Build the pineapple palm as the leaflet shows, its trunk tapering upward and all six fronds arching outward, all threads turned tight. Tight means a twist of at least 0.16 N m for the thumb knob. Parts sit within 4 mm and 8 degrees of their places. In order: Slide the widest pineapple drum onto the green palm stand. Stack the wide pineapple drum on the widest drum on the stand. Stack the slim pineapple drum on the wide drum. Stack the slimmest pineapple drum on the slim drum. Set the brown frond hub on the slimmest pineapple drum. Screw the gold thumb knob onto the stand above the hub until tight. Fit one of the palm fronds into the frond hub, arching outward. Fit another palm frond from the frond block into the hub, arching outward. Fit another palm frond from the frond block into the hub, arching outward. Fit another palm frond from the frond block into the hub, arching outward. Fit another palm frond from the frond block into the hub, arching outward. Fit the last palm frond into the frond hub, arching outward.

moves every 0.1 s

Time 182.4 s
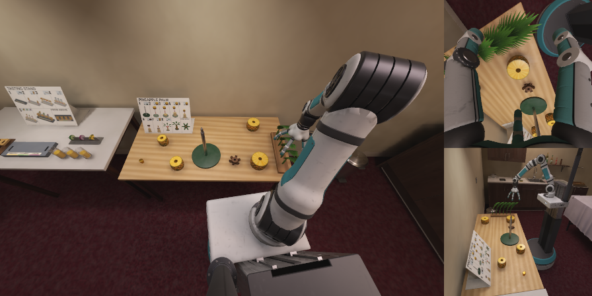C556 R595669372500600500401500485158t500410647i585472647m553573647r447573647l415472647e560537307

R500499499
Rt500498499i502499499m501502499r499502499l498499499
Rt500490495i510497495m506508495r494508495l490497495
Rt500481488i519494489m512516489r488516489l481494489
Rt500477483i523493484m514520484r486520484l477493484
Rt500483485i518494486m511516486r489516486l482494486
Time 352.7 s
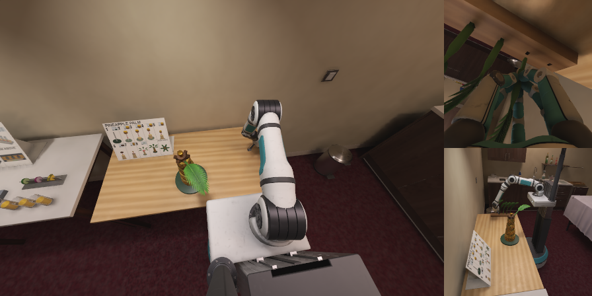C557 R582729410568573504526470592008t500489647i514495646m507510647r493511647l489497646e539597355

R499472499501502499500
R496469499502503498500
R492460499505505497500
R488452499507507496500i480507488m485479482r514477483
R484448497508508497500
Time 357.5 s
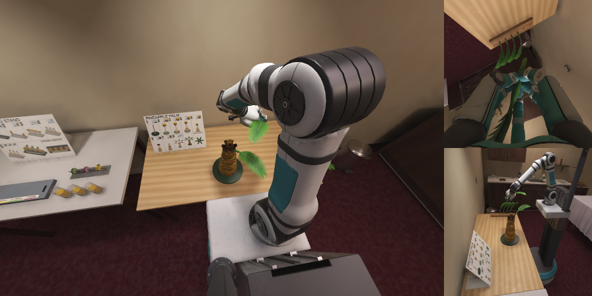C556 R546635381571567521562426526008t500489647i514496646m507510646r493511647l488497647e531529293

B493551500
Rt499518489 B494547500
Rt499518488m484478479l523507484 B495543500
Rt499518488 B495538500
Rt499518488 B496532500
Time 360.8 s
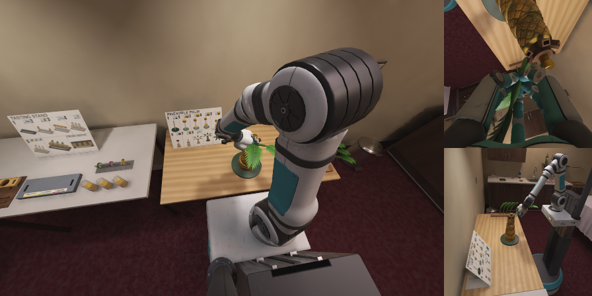C556 R537658362558578524566438542008t500489647i514496646m507510646r493511647l488497647e529529291

Rt498518488
Rt498518488
R502499499500499500500t498518488
R502502500501497500500t498518488
R501506501503495500500t498518488
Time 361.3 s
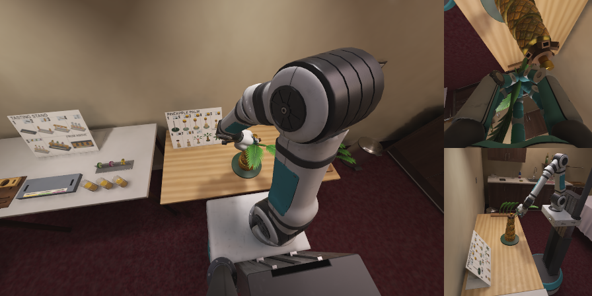C556 R537659363557578526565438544008t500489647i514496646m507510646r493511647l488497647e529529291

R501507502503496500500t498518489m484477478
R502505502t498518489i487508492
R504502502t498518489
R505500502t498518488
R505500501t498518488
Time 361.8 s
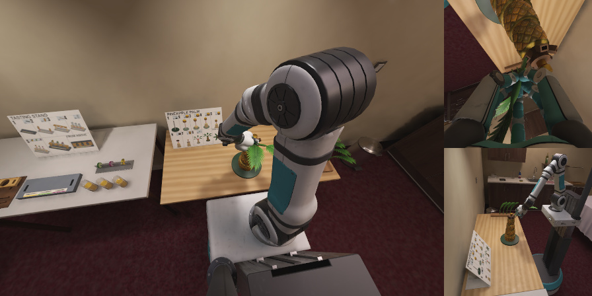C556 R538661364556577529564437544008t500489647i514496646m507510646r493511647l488497647e528530292

R505500501t498518489
R505499501t497518489
R504499501t497518489
R501501500502502497500t497518488
R498503500504504494500t497518488
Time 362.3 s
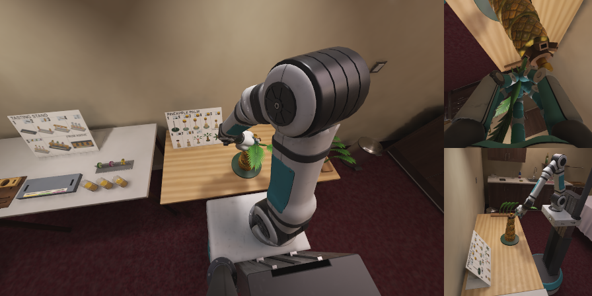C556 R539662365559575530563434542008t500489647i514496646m507510646r493511647l488497647e528530294

R495504500505506491500t497518488
R494505500506507489500t497518489
R494506500506507489500t497518489
R495506500505506491500t497518489l524507483
R498503500503504494500t497518488
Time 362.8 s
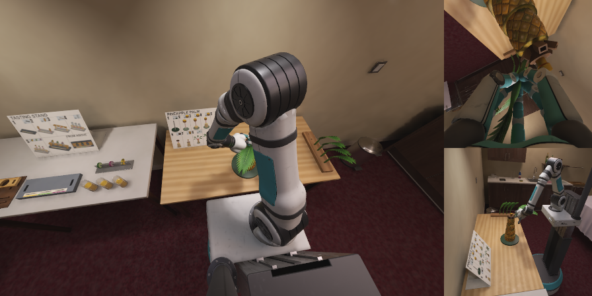C556 R536664365575560528554420528008t500489647i514496646m507510646r493511647l488497647e517537305

R500501499t497518488
R501499498501500500500t497518488
Rt497518488
Rt497518488
R502500500t497518488
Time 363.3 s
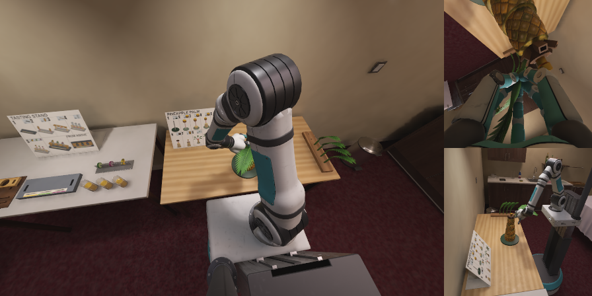C556 R536664365576559528553419526008t500489647i514496646m507510646r493511647l488497647e515538306

R503502502t497518488
R503505504t497518488l524508482
R504506505t497518488
R504506505t497518488r514474479
R503504502t497518489i487507493l524507483
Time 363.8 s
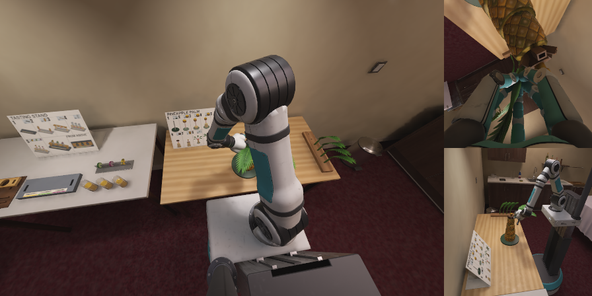C556 R537667368576559528553419526008t500489647i514496646m507510646r493511647l488497647e515540309

R502501500t497518489
Rt497518489
Rt497518489l524508483
Rt497516490i489506494m487479482r513478483l521507486
Rt499507497i495503498m494491494r505490494l509503495
R502500500t500499500i501500500m500501500r499500500l500499500
hold
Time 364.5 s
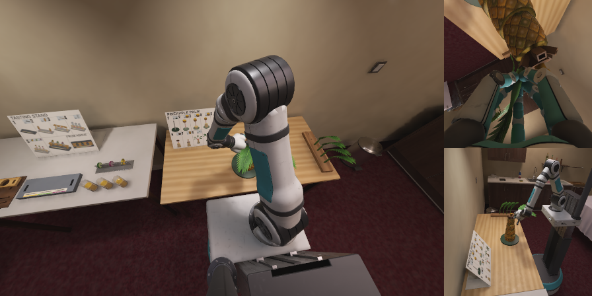C556 R537667368576559528553419526011t500488648i515496646m508511647r492512648l487496647e515540310

R502500500m500500499r500500499l500500499
Rt500499499i501499500m500500499r500500499l500500499
Rt500498499i503499500m501501499r499501499l498500499
Rt500493499i508497500m504504499r497504499l494498499
Rt500490500i511496501m506507500r494507499l490497500
Rt500489500i512496500m507509500r494508499l490496500
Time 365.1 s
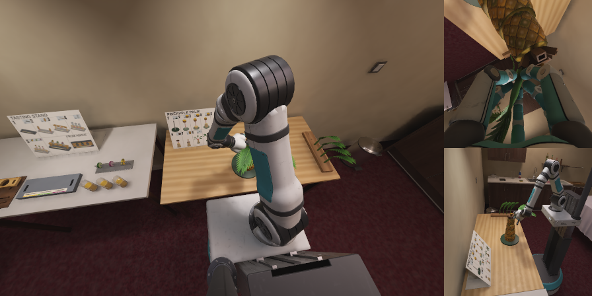C556 R537668368576559528553419526022t500481646i521493646m511515646r489516647l482494646e515540310

Rt500492501i508497501m505507501l492497501
Rt500496500i504499500l496498500
Rt500498500i500500501
hold
R494496499i498501500
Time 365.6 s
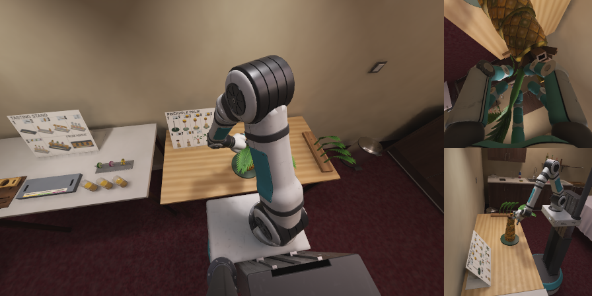C556 R537668368576559528553419526037t500473647i528491647m515521647r484522646l475491646e515540310

R484491500i498501500
R477488501
R474487502i499500500
R473486502
R473486501
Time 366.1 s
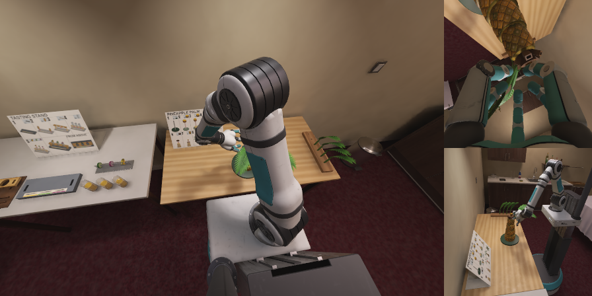C556 R523661369575559529553419526037t500473647i526492647m515521647r484522646l474491646e511539306

R473486501
R473486502
R473486502499500500500
R474486504498500500500
R482487516494503503500
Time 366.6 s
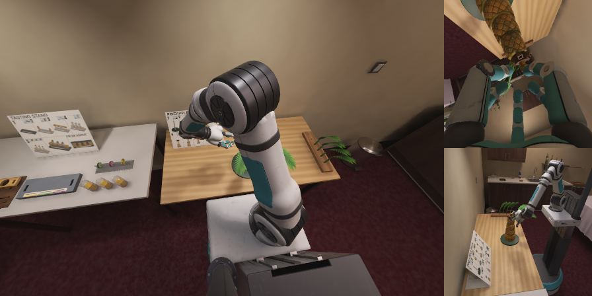C556 R508653371575560527553420528037t500473647i526492647m515521647r484522646l474491646e507540304

R493489530488507506500
R511495540486509508500
R526502544488509510500
R535506543491509511500
R538509539494509510500
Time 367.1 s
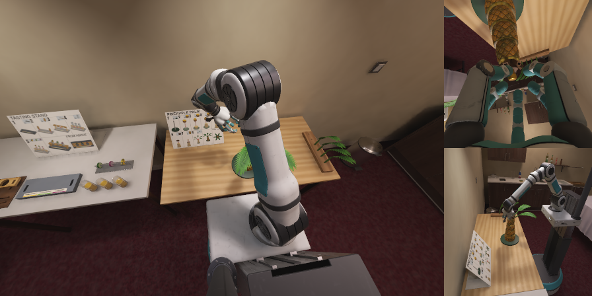C557 R517654393566575499571438533037t500473647i526492647m515521647r484522646l474491646e513546318

R540512536496508510500
R541513534498507510500
R543515532499506509500
R543518531500505508500
R542521530500505508500
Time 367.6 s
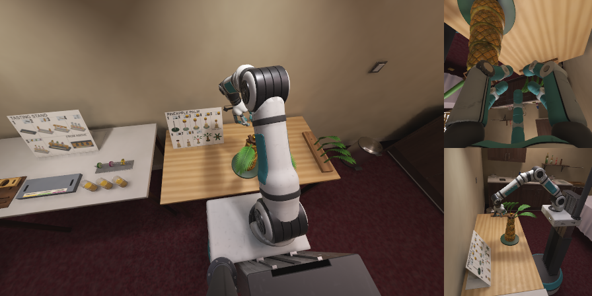C557 R539664411551585488584453526037t500473647i526492647m515521647r484522646l474491646e524555332

R541523528501505507500
R536525525502503506500
R530525522502502506500
R521520516501501504500
R512515510501501502500
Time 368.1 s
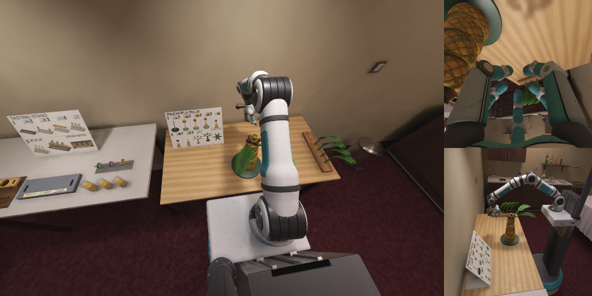C557 R554677423541590486590462521037t500473647i526492647m515521647r484522646l474491646e534568343

R505507504501500501500
R502501500
R501499499
hold
hold
B500496500
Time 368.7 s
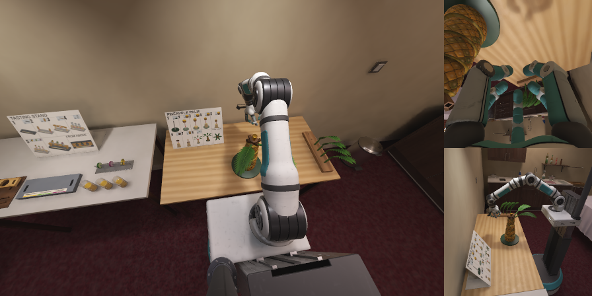C557 R555678424541590487590462520037t500473647i526492647m515521647r484522646l474491646e535570345

B501489500
B503480500
B504470500
B505461500
B506454500
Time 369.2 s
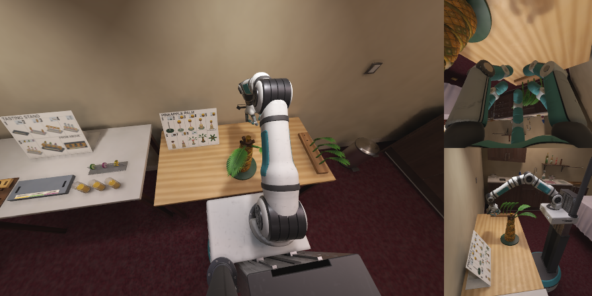C557 R556678425541590487590462520037t500473647i526492647m515521647r484522646l474491646e536570345

B507448500
B507443500
B507438499
B508435499
B509433500
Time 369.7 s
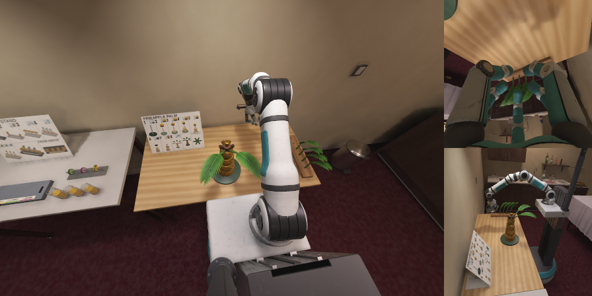C557 R555678425541590487590462520037t500473647i526492647m515521647r484522646l474491646e535570345

B509433500
B508434500
B508436500
B507439499
B507443499
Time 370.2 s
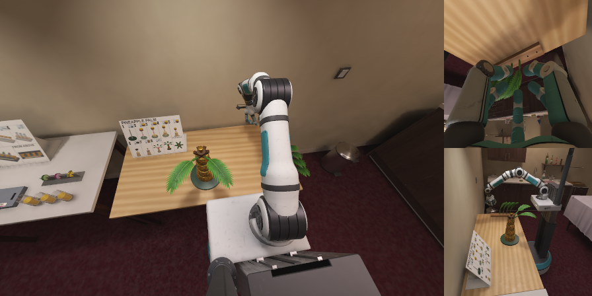C557 R555678424541590487590462520037t500473647i526492647m515521647r484522646l474491646e535570344

B506449500
B506456500
B505464500
B503473500
R498499498 B502482500
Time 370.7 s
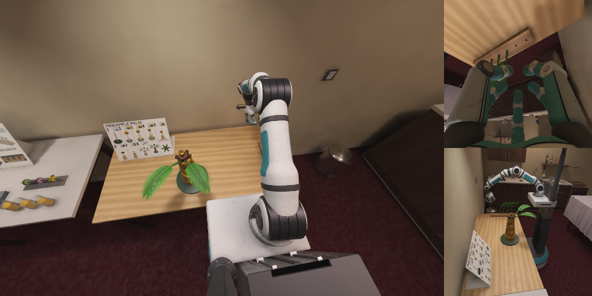C557 R554678424540590487590463520037t500473647i526492647m515521647r484522646l474491646e534570344

B501491500
hold
hold
hold
hold
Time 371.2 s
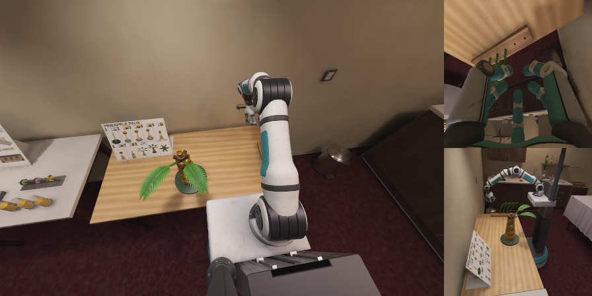C557 R555678424541590487590462520037t500473647i526492647m515521647r484522646l474491646e535570345

hold
R507509497498499501500
R514520493496498502500
R521532489494497503500
R525540486492496504500
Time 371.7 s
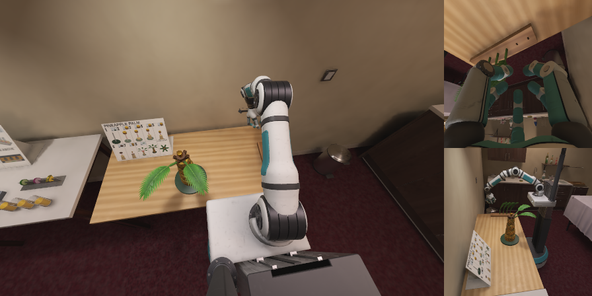C557 R560687422539590483591466525037t500473647i526492647m515521647r484522646l474491646e538574347

R528544484491495504500
R527544482492495504500
R521540483493497503500
R515536486493498500500
R510534490493498496500
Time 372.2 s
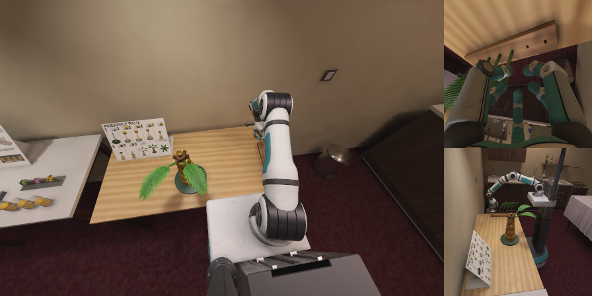C557 R572710413536589471590476536037t500473647i526492647m515521647r484522646l474491646e545589353

R506533492494499493500
R503526494496500493500
R502518495497500495500
R502509497
hold
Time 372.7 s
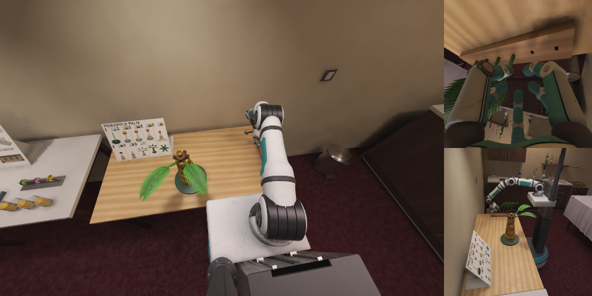C557 R575723410544582464587470539037t500473647i526492647m515521647r484522646l474491646e544603356

hold
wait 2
R500499499
R499499499
hold
R499499499
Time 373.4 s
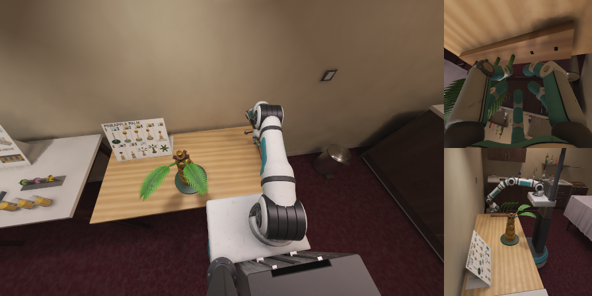C557 R574723410544582464587470539037t500473647i526492647m515521647r484522646l474491646e543603356

hold
hold
hold
R505507494497501497500
R509516490495501494500
R510521488495500494500
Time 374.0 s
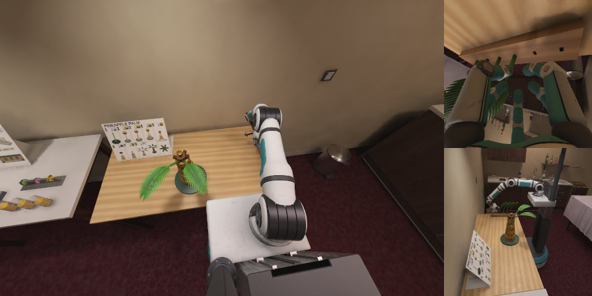C557 R576726408547579461586468539037t500473647i526492647m515521647r484522646l474491646e543609357

R510520487495500494500
R510518486496501495500
R509515487497500496500
R509511488
R509510487
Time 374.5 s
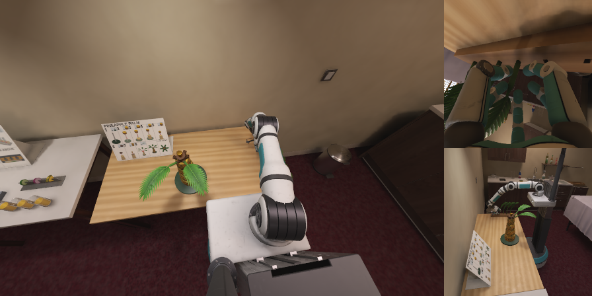C557 R581735401553572455584464541037t500473647i526492647m515521647r484522646l474491646e544619356

R509508487
R508507488
R505503493
hold
hold
Rt500502500i498501500m499499500r500499501l501501500
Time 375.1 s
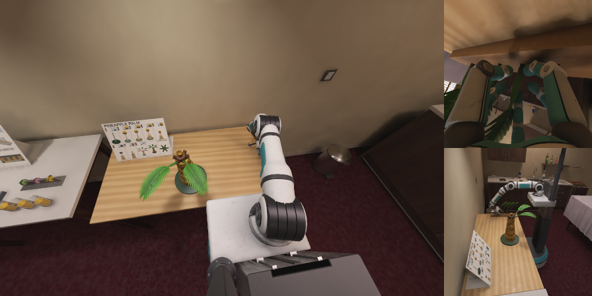C557 R584739397553572455584464541037t500473647i526492647m515521647r485522646l474491646e546618356

Rt500505500i495502500m497496500r502497500l504502500
Rt500505500i495502500r502496500
Rt500505500i494502500m497496500r503495500l504501500
Rt500505500i494502500m497496500l505501500
Rt500505500i497501500m497496500r503495500l505501500
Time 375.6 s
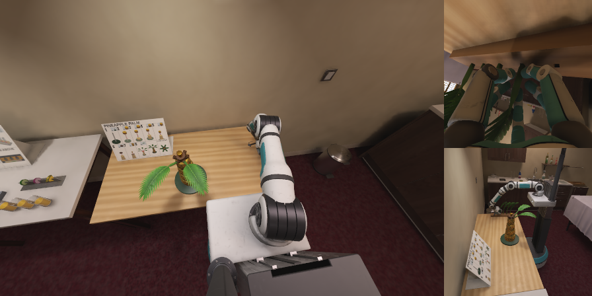C557 R584739397553572456584464541025t500481647i520494648m512516647r488518647l480493647e546618356

Rt500505500i499500499m497496500r503495500l505502500
Rt500505500m497495500r503495500l505502500
Rt500505500m497495500r503495500l505502500
Rt500505500m497495500r504494500l505502500
Rt500500499m496495500r504494499l505502500
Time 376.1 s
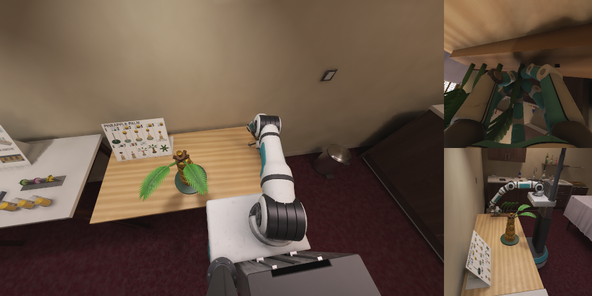C557 R584739397553572456584464541012t500486648i520494647m508510648r492513648l486495647e546618356

Rm497497499r501498498l506502499
Rt500508496i491503496m494492494r506490494l509503495
Rt500515493i483506491m489485488r511484488l517506488
Rt500517491i479507488m487483485r513481486l520507485
Rt500517491i478507487m487482485r513480485l521507485
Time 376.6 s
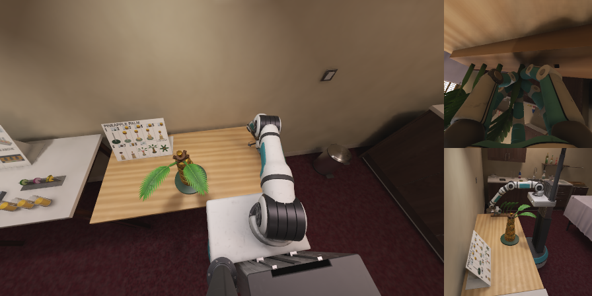C557 R584739397553572456584464541009t500488646i519494646m507509647r493512647l488496647e546618356

Rt500517489i476507485m486480482r513478483l522507483
Ri477507486
hold
Rt500517490m486480483
hold
R500499499
R499498500
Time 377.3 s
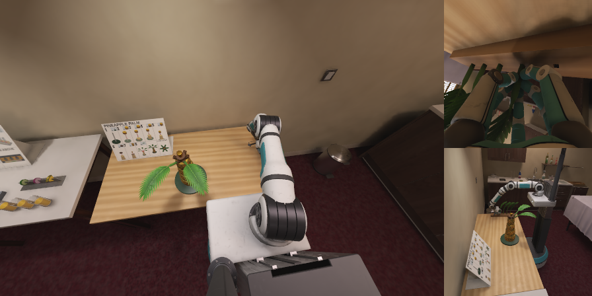C557 R584738397553572456584464541008t500488646i518494646m507509647r494512647l488496647e546618356

R498496501
R498493501
R499487501i480507487l523507483
R499480501
R499476500
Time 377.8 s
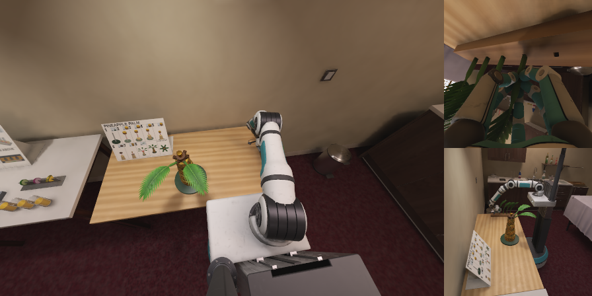C557 R583732398553572456583464541008t500488647i516495645m506509647r494512647l488496647e545613357

R499474500500500501500i481506489r512477483
R496474503498498503500t500512494i488504494m490485489r508483489l517504489
R491473507496495505500
R480473512494490510500t500512493
R471473519492486514500t500514492i487504493m489484487r508481487l518506487
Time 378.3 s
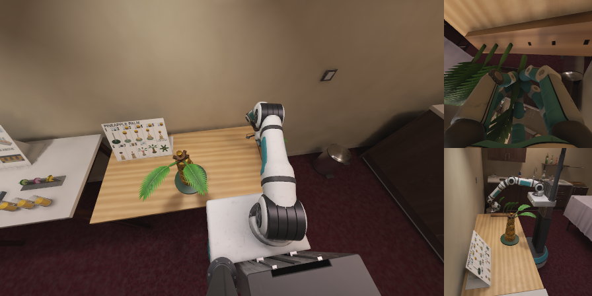C557 R577718403550575456582477553009t500488647i517495645m507509647r493512647l488496647e543602356

R464475522493483516500t500515490i485505491m488482485r509479485l521506485
R460478522494482517500t500517489i483505490m487480483r511477483l523507483
R458479523496481517500i482506489m486480482l524507482
R457481522497480516500r511477483
R456481521498479515500
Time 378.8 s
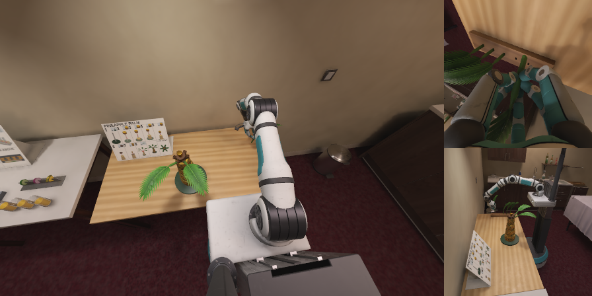C557 R553707416540585466559505581008t500488646i516495645m506509646r493512647l488496647e535595354

R456482520499479515500
R456481519499479514500
R455480518500478513500
R455479517501477513500
R457478515501477512500i483505490r511476483l524508482
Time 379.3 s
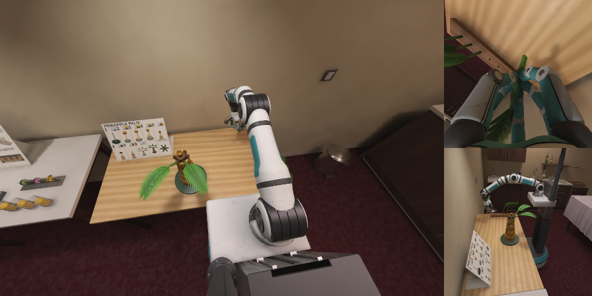C557 R528696427529594480517516597008t500488646i516495645m506509646r493512647l488496647e526589352

R462479513500478510500
R467480511500481508500
R476484507501486506500
R485489503501490504500t500514492i486504493m488482486r508478486l521507485
R494494501t500512493i490503495m490485488r506481488l518506487
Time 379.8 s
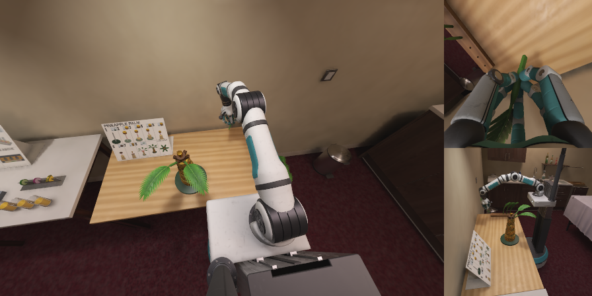C557 R513688432523597488487516598008t500488647i517495645m506509646r493512647l488496647e521584349

hold
hold
R502499498500500500500
R502499498
hold
